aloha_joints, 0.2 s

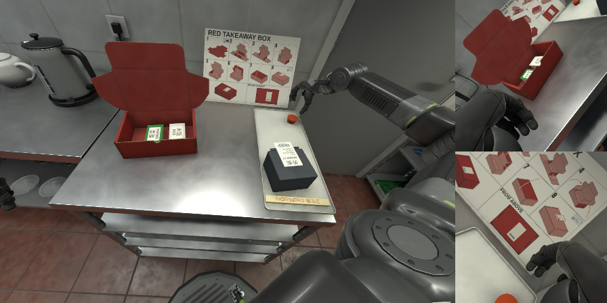R joints 77 93 -69 83 83 -46 11, 479 -648 894, 13 -4 -99, 95 -30 14, 65, tips 15 7 124, 24 86 125, 6 87 125, -10 41 66, -22 39 59. L joints 104 76 -78 126 103 -58 -3, 411 198 974, 9 -11 -99, -57 81 -14, 32, tips 15 -23 124, 21 -70 125, 4 -71 125, -13 -71 121, -27 -73 109. Torso joints 193. Base. Head -33 41. Camera 135 -47 1274, 52 -41 -75, -54 -84 8
[1.822, 1.318, -1.366, 2.207, 1.806, -1.011, -0.045, 0.33, 0.015, -0.023, 0.124, 0.021, -0.070, 0.125, 0.004, -0.071, 0.125, -0.013, -0.071, 0.121, -0.027, -0.073, 0.109, 1.348, 1.624, -1.199, 1.450, 1.453, -0.801, 0.189, 0.68, 0.015, 0.007, 0.124, 0.024, 0.086, 0.125, 0.006, 0.087, 0.125, -0.010, 0.041, 0.066, -0.022, 0.039, 0.059, 0.193, 0.000, 0.000, 0.000, -0.576, 0.724]

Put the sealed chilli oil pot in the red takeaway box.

[1.822, 1.318, -1.366, 2.207, 1.806, -1.011, -0.045, 0.34, 0.015, -0.023, 0.124, 0.021, -0.070, 0.125, 0.004, -0.070, 0.125, -0.013, -0.071, 0.122, -0.027, -0.073, 0.109, 1.277, 1.626, -1.263, 1.456, 1.450, -0.668, 0.220, 0.55, 0.015, 0.013, 0.124, 0.024, 0.083, 0.125, 0.006, 0.083, 0.125, -0.010, 0.041, 0.065, -0.021, 0.039, 0.058, 0.193, 0.000, 0.000, 0.000, -0.575, 0.724]
